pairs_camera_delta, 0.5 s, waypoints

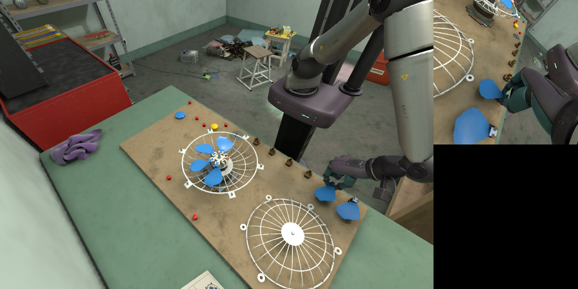R 369 128 632, 3 65 76, -68 -54 50, 2, tips 15 33 124, 16 56 125, 7 45 63, -10 43 56, -22 42 51. Base. Camera 626, -3 -65 -76

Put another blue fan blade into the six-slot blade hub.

position x=-18 y=-24 z=-25 rotation rx=-0.3 ry=-2.4 rz=-2.8 grip=-2 thumb thumb_x=+0 thumb_y=+2 thumb_z=-1 index index_x=+0 index_y=-2 index_z=-1 middle middle_x=+0 middle_y=+0 middle_z=+2 ring ring_x=+0 ring_y=-1 ring_z=+1 little little_x=+0 little_y=+0 little_z=+1 | base forward=+0 left=+0 turn_left=+0.0
